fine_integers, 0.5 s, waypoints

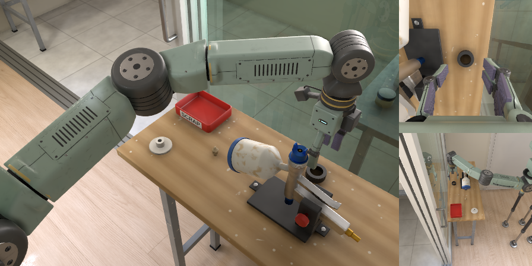R 799 -320 87, 0 0 -100, 99 -11 0, 69. Base. Camera 219 -448 714, 54 44 -72, 59 -80 -5
79897,-31973,8674,-23406,-20887,27,6878,0,0,0

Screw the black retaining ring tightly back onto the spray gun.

79907,-31973,4994,-23398,-20976,46,6876,0,1,-1
